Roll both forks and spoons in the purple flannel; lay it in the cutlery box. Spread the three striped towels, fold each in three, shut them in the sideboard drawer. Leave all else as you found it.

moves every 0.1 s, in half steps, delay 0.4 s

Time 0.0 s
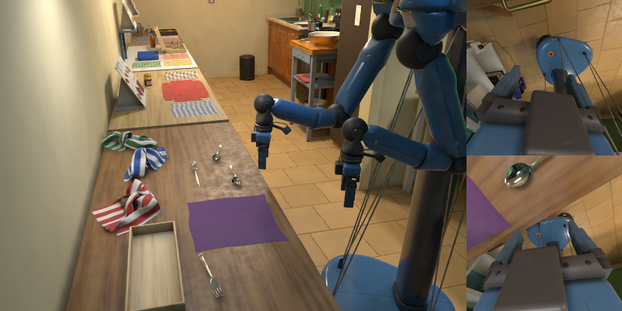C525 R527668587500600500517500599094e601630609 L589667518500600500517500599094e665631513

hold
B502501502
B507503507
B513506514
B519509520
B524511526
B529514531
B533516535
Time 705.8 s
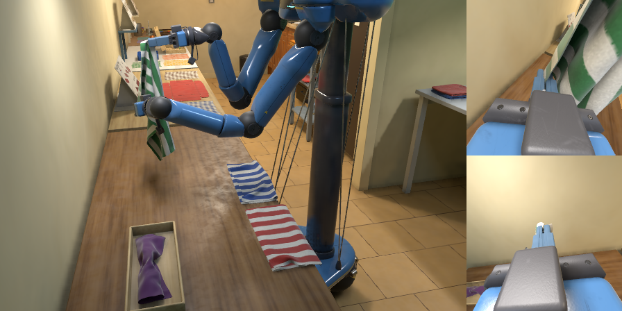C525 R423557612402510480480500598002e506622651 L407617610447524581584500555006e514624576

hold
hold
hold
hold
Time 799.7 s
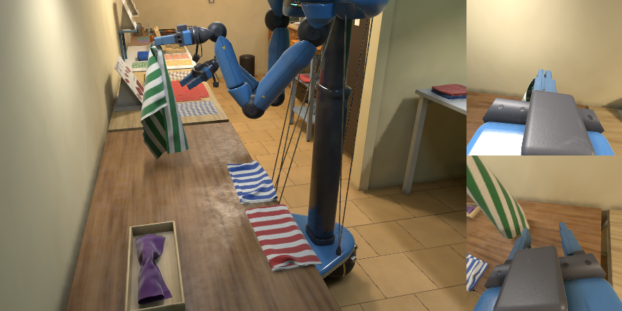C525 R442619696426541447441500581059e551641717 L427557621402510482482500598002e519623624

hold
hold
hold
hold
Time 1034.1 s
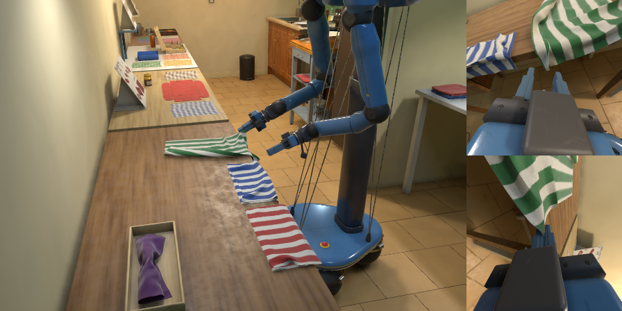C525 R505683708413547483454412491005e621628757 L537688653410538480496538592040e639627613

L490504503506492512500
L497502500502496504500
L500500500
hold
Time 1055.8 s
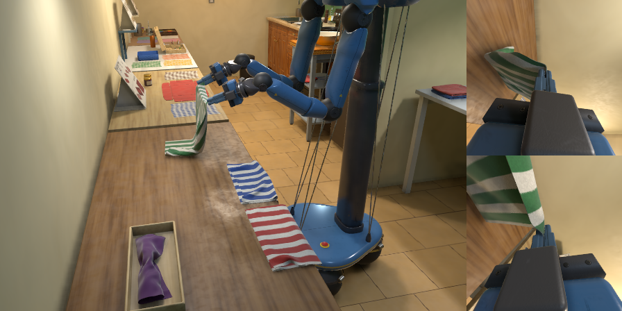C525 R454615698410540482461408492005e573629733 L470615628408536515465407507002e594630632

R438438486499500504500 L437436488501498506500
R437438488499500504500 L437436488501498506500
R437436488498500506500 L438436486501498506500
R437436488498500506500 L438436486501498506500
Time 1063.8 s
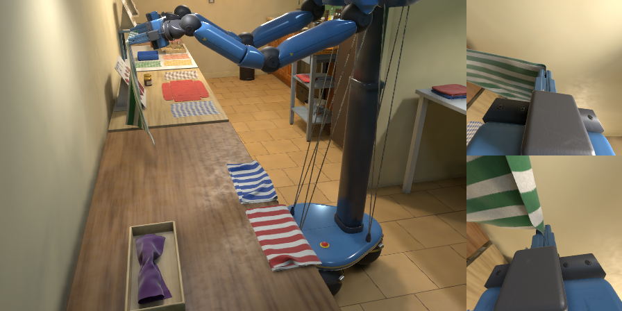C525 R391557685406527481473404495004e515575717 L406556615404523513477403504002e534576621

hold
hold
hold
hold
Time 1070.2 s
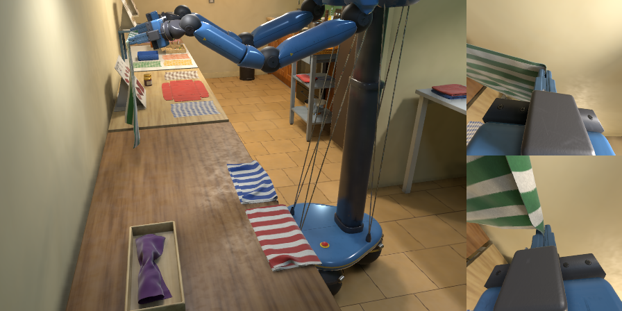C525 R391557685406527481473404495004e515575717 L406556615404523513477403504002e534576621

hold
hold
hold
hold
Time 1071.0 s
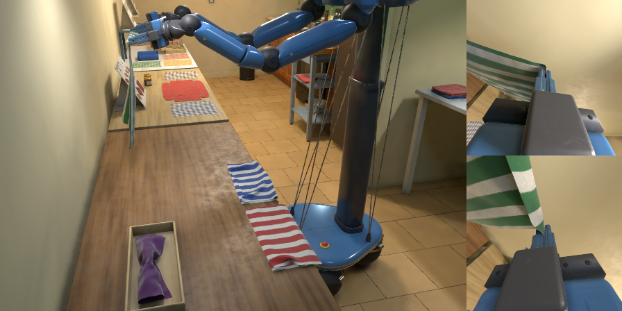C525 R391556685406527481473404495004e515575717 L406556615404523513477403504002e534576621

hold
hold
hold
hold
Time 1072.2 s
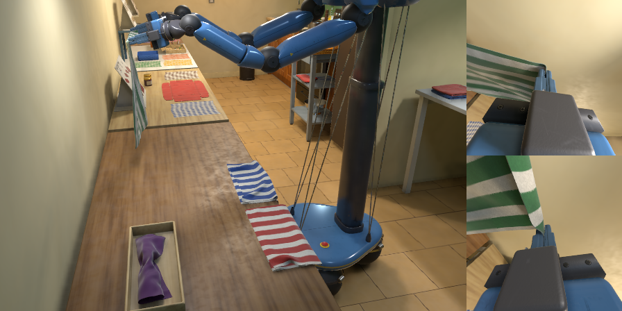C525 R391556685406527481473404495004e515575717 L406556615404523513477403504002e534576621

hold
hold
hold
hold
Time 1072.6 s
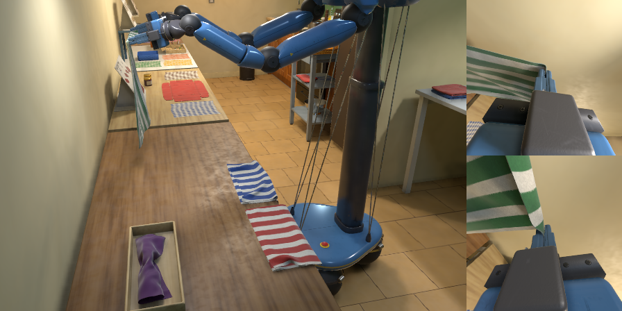C525 R391557685406527481473404495004e515575717 L406556615404523513477403504002e534576621

hold
hold
hold
hold
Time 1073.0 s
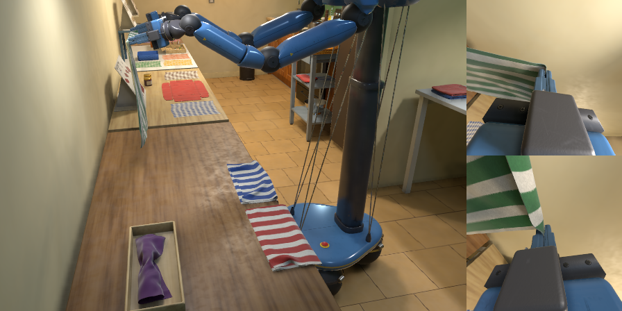C525 R391557685406527481473404495004e515575717 L406556615404523513477403504002e534576621

hold
hold
hold
hold
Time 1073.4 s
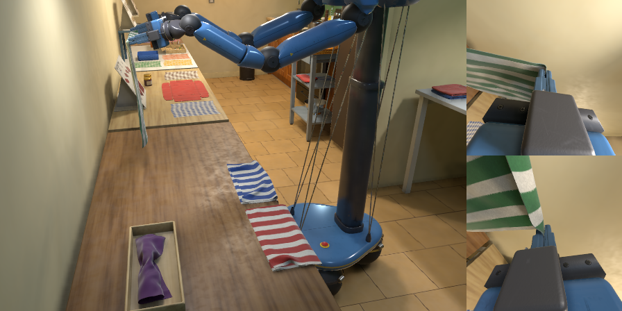C525 R391556685406527481473404495004e515575717 L406556615404523513477403504002e534576621

hold
hold
hold
hold
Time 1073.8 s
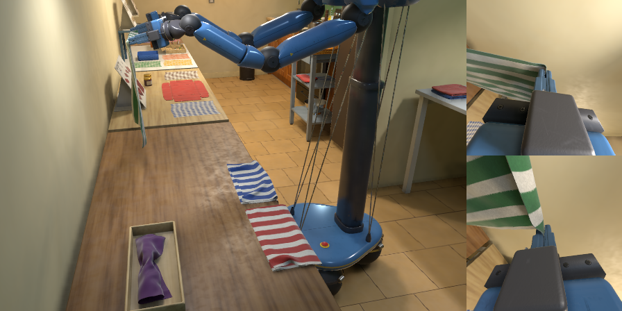C525 R391556685406527481473404495004e515575717 L406556615404523513477403504002e534576621

hold
hold
hold
hold
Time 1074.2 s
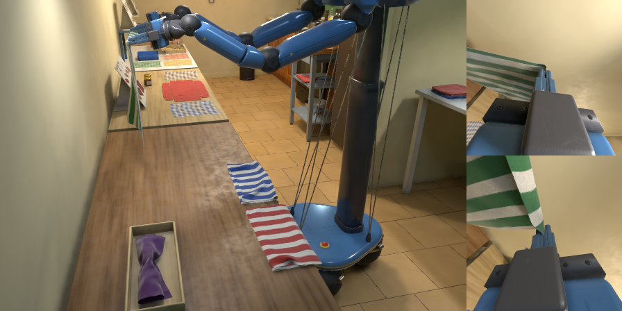C525 R391556685406527481473404495004e515575717 L406556615404523513477403504002e534576621

hold
hold
hold
hold
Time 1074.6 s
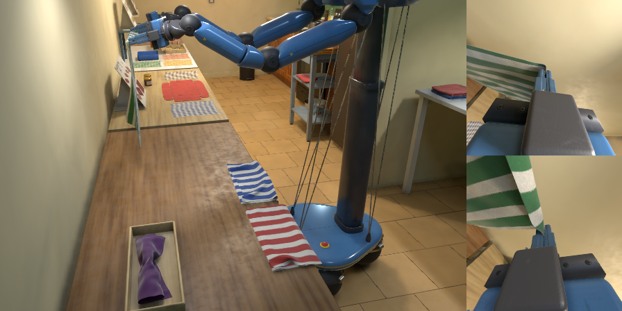C525 R391557685406527481473404495004e515575717 L406556615404523513477403504002e534576621

hold
hold
hold
hold
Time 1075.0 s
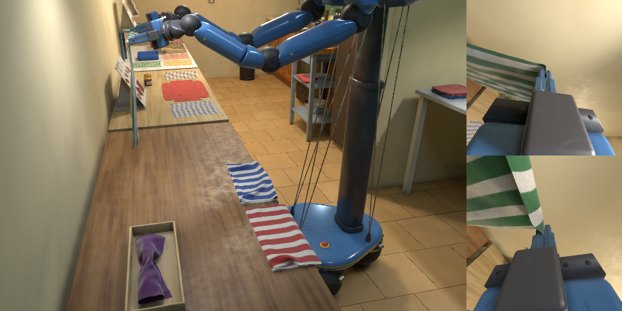C525 R391556685406527481473404495004e515575717 L406556615404523513477403504002e534576621

hold
hold
hold
hold
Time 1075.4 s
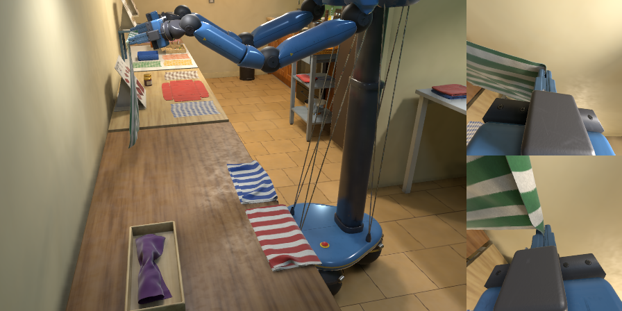C525 R391556685406527481473404495004e515575717 L406556615404523513477403504002e534576621

hold
hold
hold
hold
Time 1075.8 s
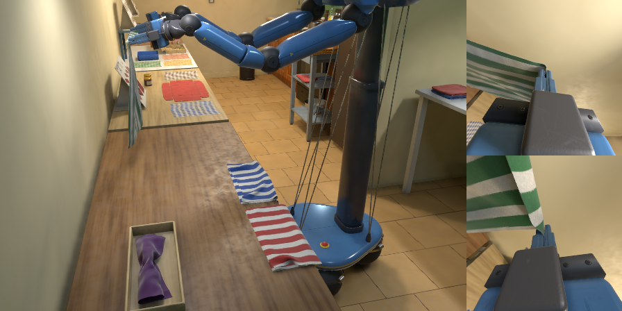C525 R391556685406527481473404495004e515575717 L406556615404523513477403504002e534576621

hold
hold
hold
hold
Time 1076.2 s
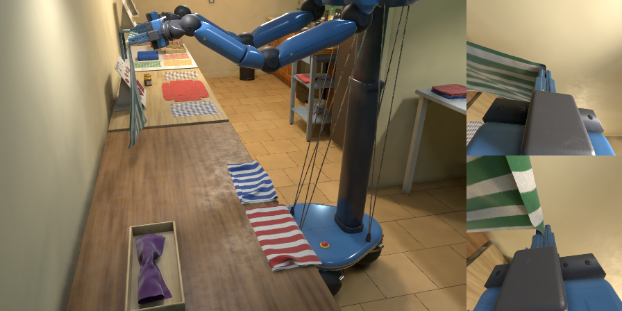C525 R391557685406527481473404495004e515575717 L406556615404523513477403504002e534576621

hold
hold
hold
hold
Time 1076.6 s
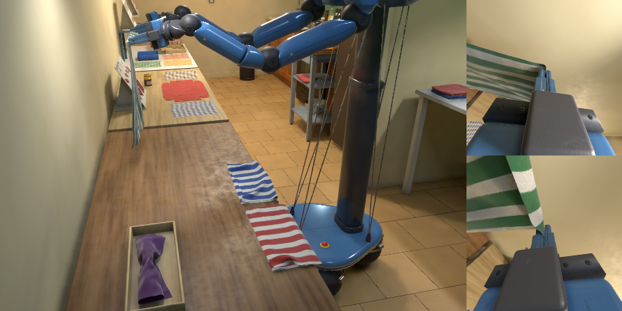C525 R391556685406527481473404495004e515575717 L406556615404523513477403504002e534576621

hold
hold
hold
hold
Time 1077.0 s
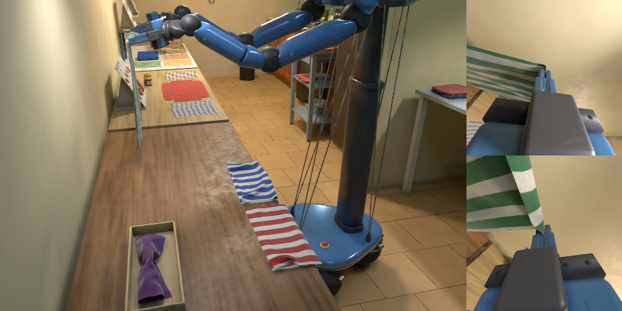C525 R391557685406527481473404495004e515575717 L406556615404523513477403504002e534576621

hold
hold
hold
hold
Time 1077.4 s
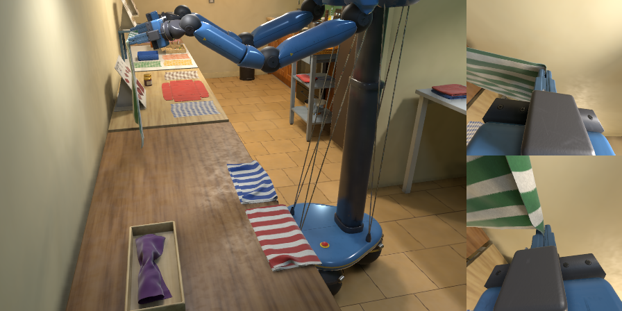C525 R391556685406527481473404495004e515575717 L406556615404523513477403504002e534576621

hold
hold
hold
hold
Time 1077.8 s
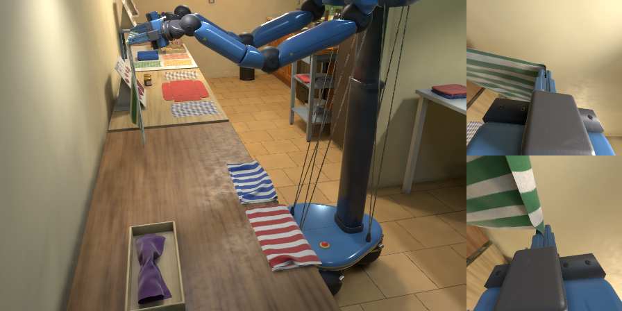C525 R391557685406527481473404495004e515575717 L406556615404523513477403504002e534576621

hold
hold
hold
hold
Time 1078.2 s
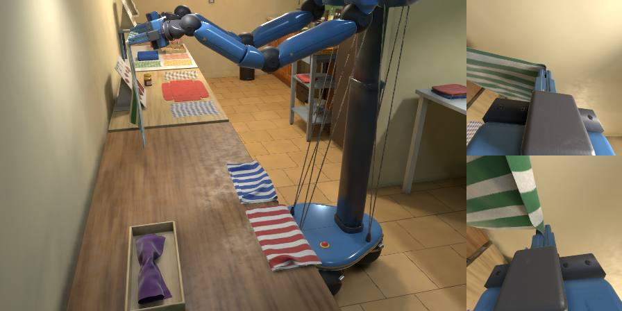C525 R391557685406527481473404495004e515575717 L406556615404523513477403504002e534576621

hold
hold
hold
hold
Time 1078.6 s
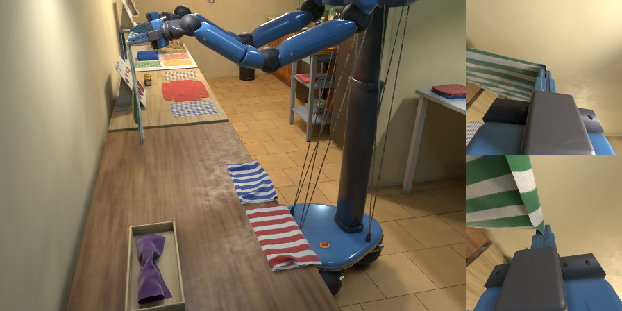C525 R391556685406527481473404495004e515575717 L406556615404523513477403504002e534576621

hold
hold
hold
hold
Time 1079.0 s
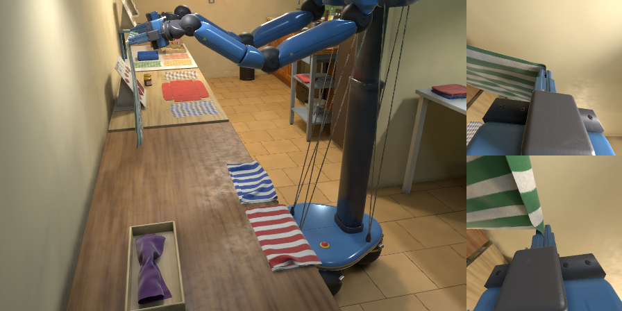C525 R391556685406527481473404495004e515575717 L406556615404523513477403504002e534576621

hold
hold
hold
hold
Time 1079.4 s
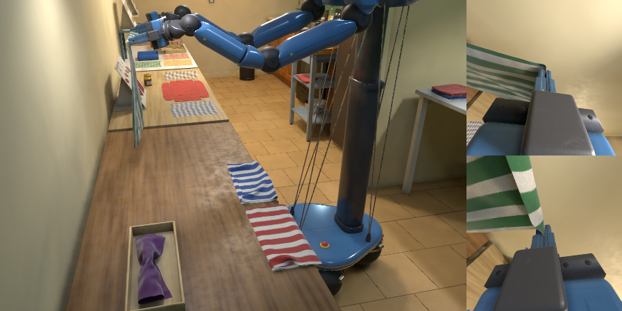C525 R391556685406527481473404495004e515575717 L406556615404523513477403504002e534576621

hold
hold
hold
hold
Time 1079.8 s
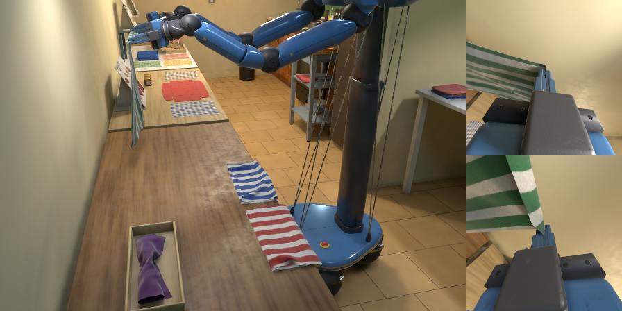C525 R391556685406527481473404495004e515575717 L406556615404523513477403504002e534576621

hold
hold
hold
hold
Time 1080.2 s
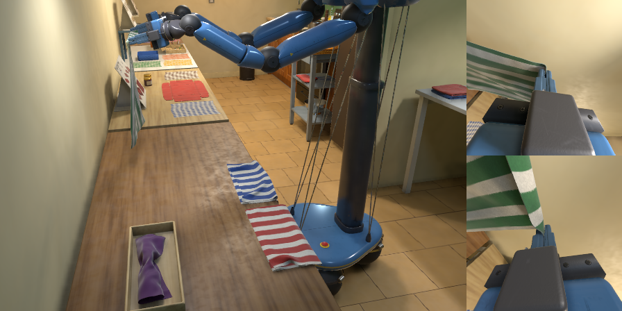C525 R391557685406527481473404495004e515575717 L406556615404523513477403504002e534576621

hold
hold
hold
hold
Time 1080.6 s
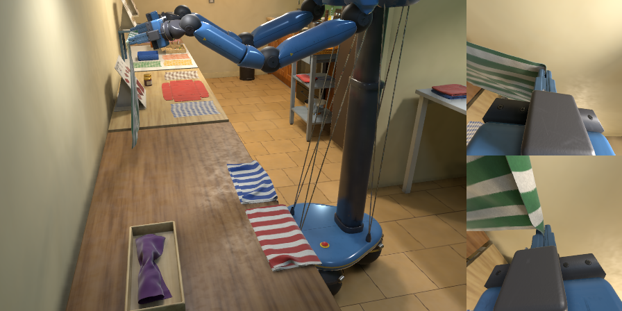C525 R391556685406527481473404495004e515575717 L406556615404523513477403504002e534576621

hold
hold
hold
hold
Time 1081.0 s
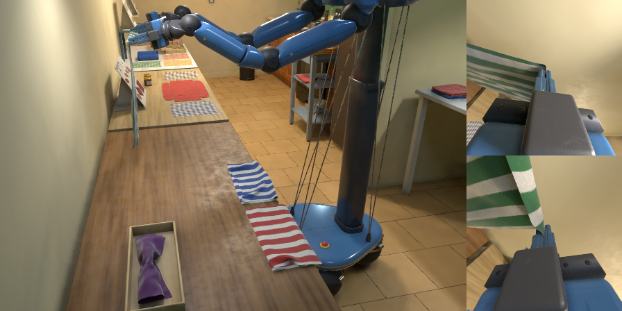C525 R391557685406527481473404495004e515575717 L406556615404523513477403504002e534576621

hold
hold
hold
hold
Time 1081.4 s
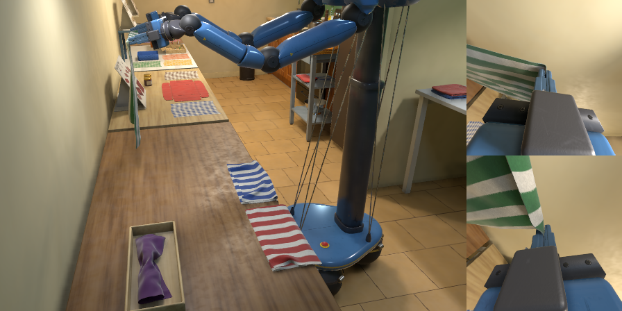C525 R391557685406527481473404495004e515575717 L406556615404523513477403504002e534576621

hold
hold
hold
hold
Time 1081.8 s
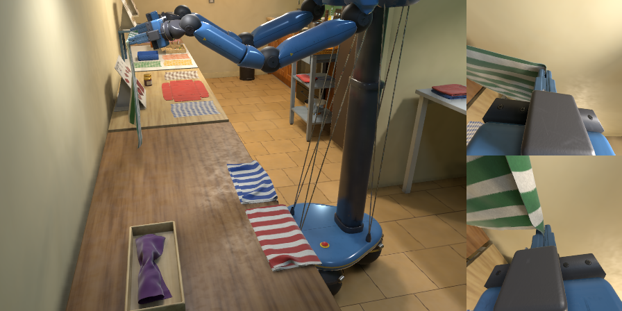C525 R391557685406527481473404495004e515575717 L406556615404523513477403504002e534576621

hold
hold
hold
hold
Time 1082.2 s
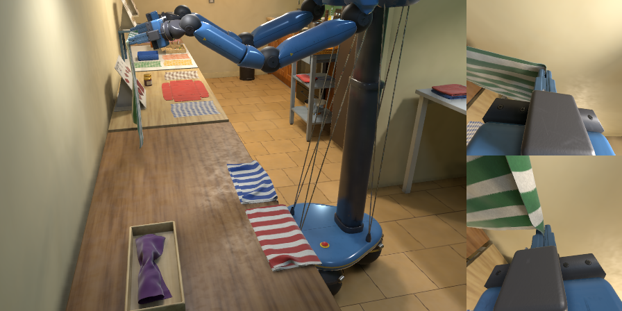C525 R391556685406527481473404495004e515575717 L406556615404523513477403504002e534576621

hold
hold
hold
hold
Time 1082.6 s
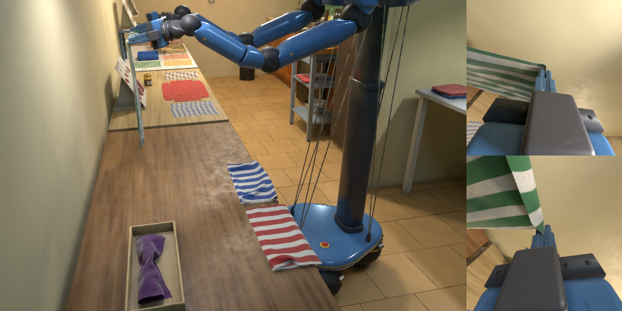C525 R391556685406527481473404495004e515575717 L406556615404523513477403504002e534576621

hold
hold
hold
hold
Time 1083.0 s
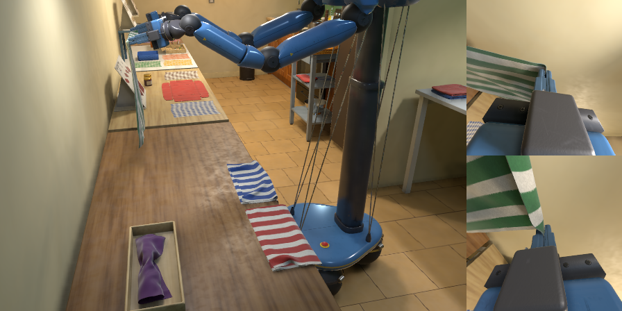C525 R391557685406527481473404495004e515575717 L406556615404523513477403504002e534576621

hold
hold
hold
hold
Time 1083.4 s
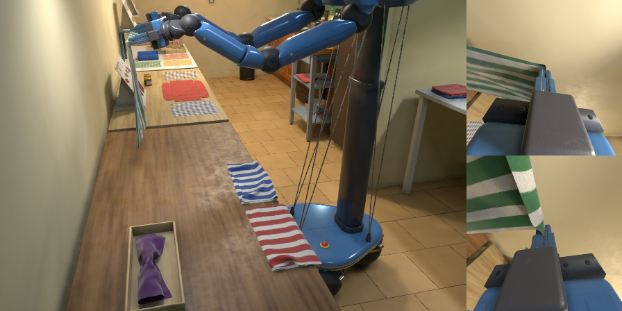C525 R391556685406527481473404495004e515575717 L406556615404523513477403504002e534576621

hold
hold
hold
hold
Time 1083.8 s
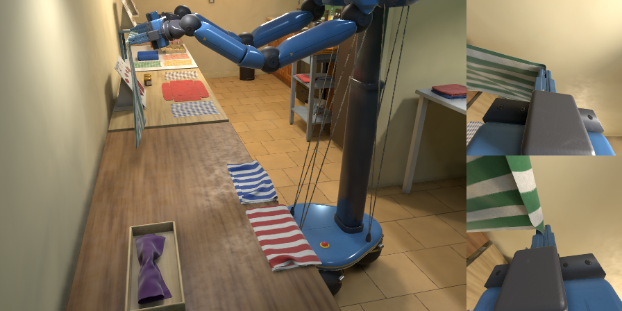C525 R391556685406527481473404495004e515575717 L406556615404523513477403504002e534576621

hold
hold
hold
hold
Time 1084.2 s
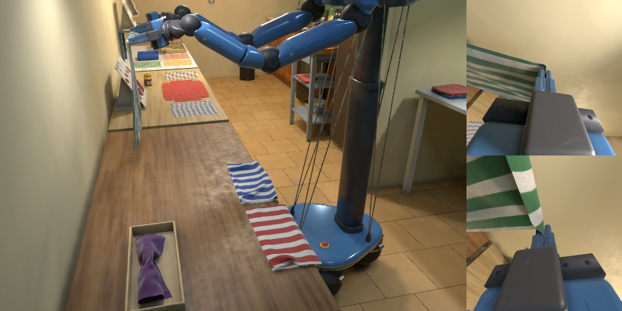C525 R391557685406527481473404495004e515575717 L406556615404523513477403504002e534576621

hold
hold
hold
hold
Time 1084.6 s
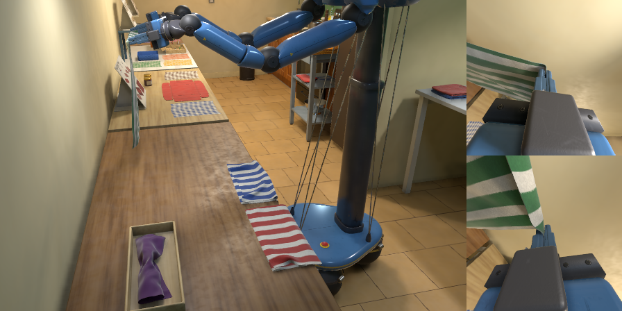C525 R391556685406527481473404495004e515575717 L406556615404523513477403504002e534576621

hold
hold
hold
hold
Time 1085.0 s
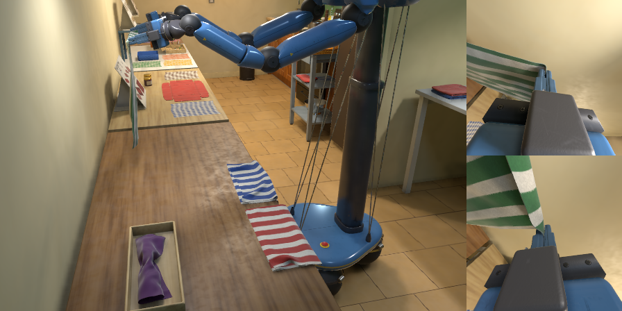C525 R390557685406527481473404495004e515575717 L406556615404523513477403504002e534576621

hold
hold
hold
hold
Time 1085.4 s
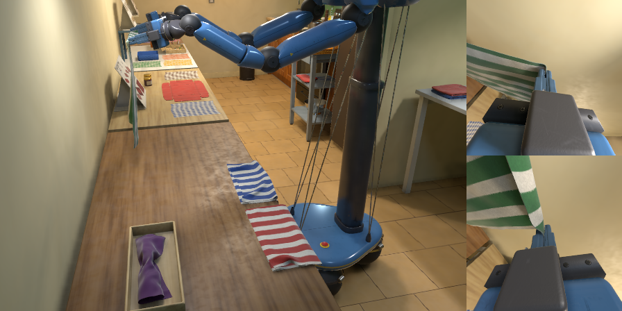C525 R391557685406527481473404495004e515575717 L406556615404523513477403504002e534576621

hold
hold
R499506502 L500508500
R497516500 L498518499498500499500
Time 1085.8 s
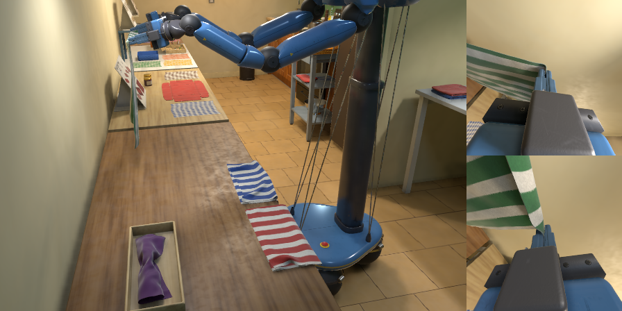C525 R391557685406527481473404495004e515575717 L406556615404523513477403504002e534576621

R494532501501500498500 L497532498500500497500
R494546501 L498548496499498494500
R499558502500500497500 L502560497499498492500
R505566504501500496500 L506564499500500493500
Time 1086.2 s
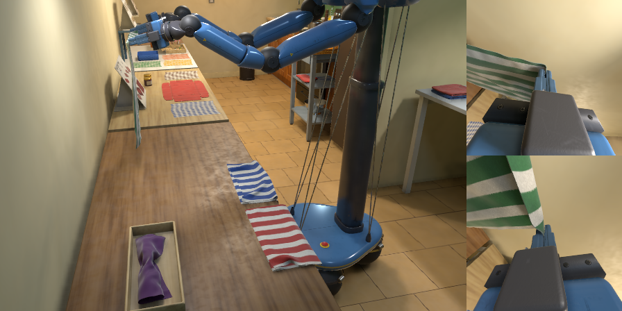C525 R390558685406527481473404495004e515575717 L406557615404523513477403504002e534576621

R515566506501500496500 L516566502499500494500
R525564506502500494500 L526566505499500494500
R534562508502500494500 L535562506499500494500
R541562508502500494500 L540560507499500494500
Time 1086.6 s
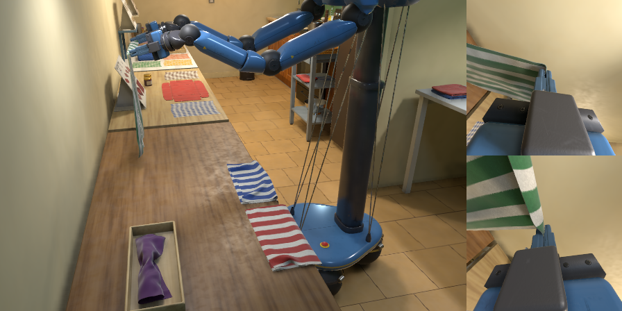C525 R389569685406529481471404495004e516579718 L406568614405528513472404505002e535579621

R547560510501500496500 L548560509499500494500
R553560512501500496500 L554560511499498494500
R560558513501500496500 L562560511499498494500
R565558514501502496500 L565556514501500496500
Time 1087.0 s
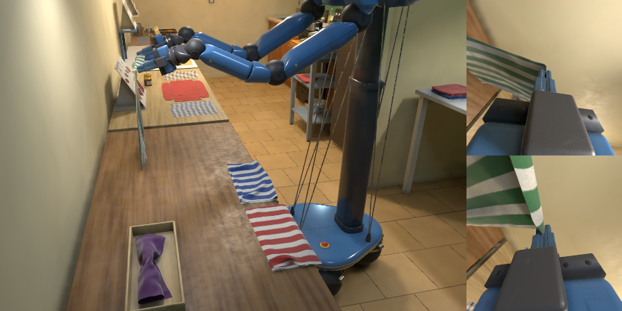C525 R397586687408534482466406493004e523592720 L413585616407533513467406506002e542592622

R565558514501502496500 L565556514501500496500
R562558514501500496500 L563558512
R562558514501500496500 L563558512499500494500
R560558513501500496500 L560558513499500494500
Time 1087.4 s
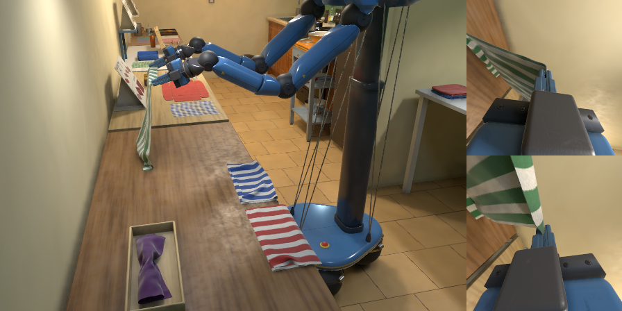C525 R408597689409537482464407493004e531602722 L424597618408537512464407506002e551603624

R560558513502500494500 L560556513498500496500
R560556513 L560556513501500496500
R562556514501500496500 L563556512501500496500
R562556514501500496500 L563556512498498496500
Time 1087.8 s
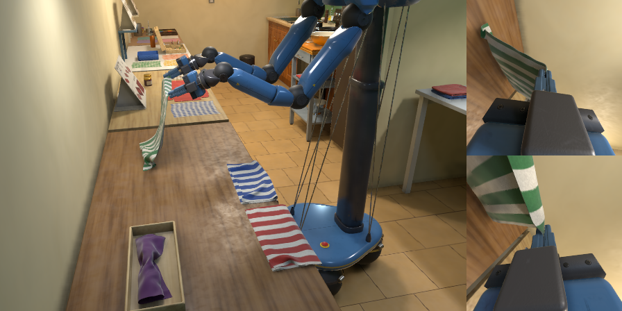C525 R422610692410540482461408493004e544615725 L439610621409540512461408506002e564615627

R562556514501500496500 L563556512498498496500
R562558514501500496500 L562556514501500496500
R562558514 L562556514501500496500
R562556514501500496500 L563556512500500497500
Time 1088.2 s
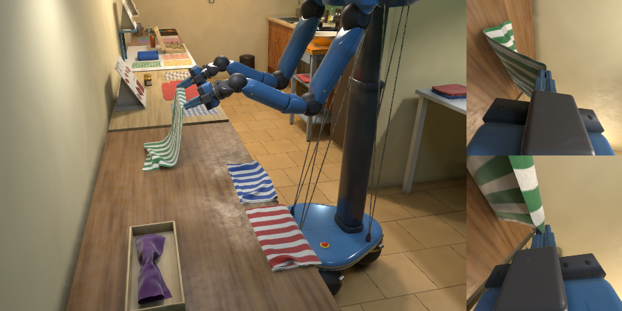C525 R436623695412544482457410492004e557623729 L452623623410542512458409507002e578623629

R563556512 L563558512500500497500
R563556512501500498500 L563556512501500496500
R563556512502500497500 L563556512499500494500
R562554514 L563556512
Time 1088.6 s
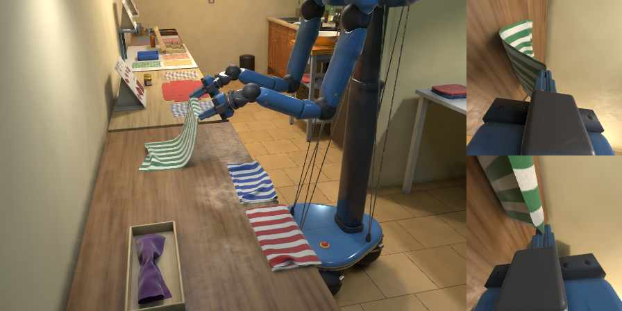C525 R450636698413546482455411491004e572629733 L466635626411545512456411507002e593629632

R559554514500500497500 L562554511500500497500
R559552512500500497500 L559552512501500496500
R559552512501500496500 L556552512
R556552512 L556552512500500497500
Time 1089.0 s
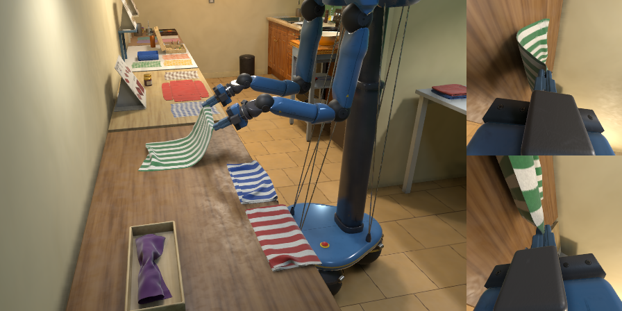C525 R466650701414549483452413490004e590632740 L482650630413547512453412507002e612632635

R553550512500500497500 L556550509498500496500
R552548511501500496500 L553548510
R550546510 L550544510501500496500
R547544510501500498500 L548542509
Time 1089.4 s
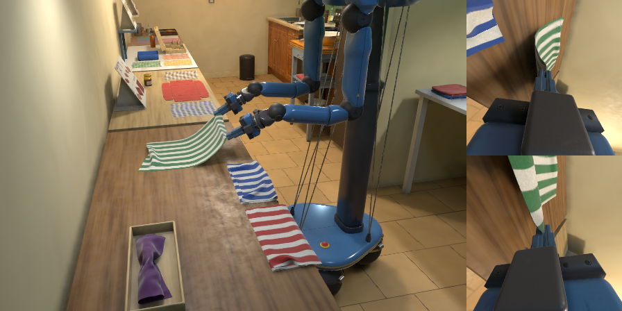C525 R477660703415550483450414490004e599633743 L494660632414549512452413507002e622632637

R543540510 L544538508
R541536508 L540536507
R537532508 L537534508
R534530508 L535532506
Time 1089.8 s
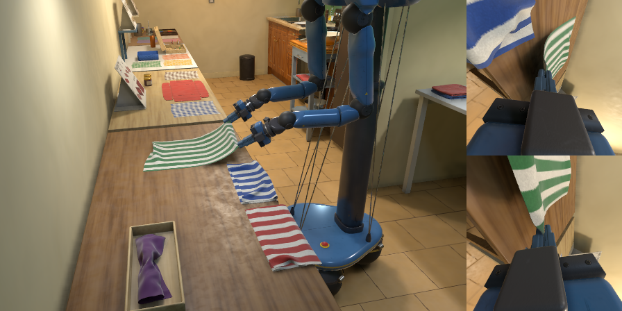C525 R489671705416552483449415490004e609631748 L505670634415551512449414508002e633631639

R530528507 L529526504
R524522505 L524522505
R516514502 L515514504
R509508502 L509508502
